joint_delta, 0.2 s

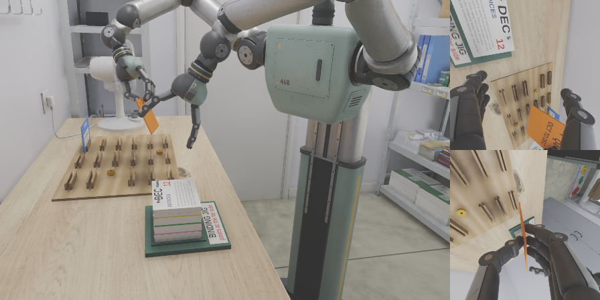R joints -15 126 0 105 -33 64 3, 457 -348 245, -7 64 -76, -72 50 48, 0, tips 0 -9 145, 23 6 147, 0 7 146, -23 7 147. L joints 124 6 -108 107 -54 0 -29, 527 -122 223, 41 -31 -86, 62 -60 51, 126, tips 0 73 145, 23 -71 147, 0 -71 147, -23 -71 147. Torso joints 775. Base. Camera 1026 614 485, -65 -68 -34, -73 68 3

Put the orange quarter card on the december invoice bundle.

R359470634423550568611501t500511495i500492497m500497499r500493497 L508473523550537365522501t500500500i500500500m500500500r500500500 T499 B500500500
